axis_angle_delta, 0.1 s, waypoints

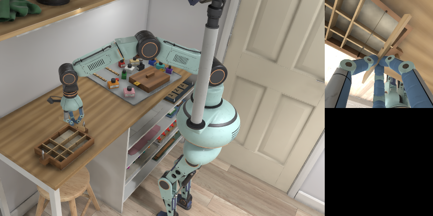R 394 527 128, -6 -1 -100, 10 -100 1, 0, tips 0 -10 147, 5 4 146, -6 5 146. Base. Camera -458 1310 1115, 37 -71 -60, -83 -54 13

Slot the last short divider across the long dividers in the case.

position: -1.1 2.8 -4.2; rotation: -0.04 0.01 -1.00 4.0; gripper: 1.0; thumb: 0.0 1.7 -1.0; index: -1.8 -1.3 -1.4; middle: 1.9 -1.2 -1.4
base: 0.0 0.0 0.0
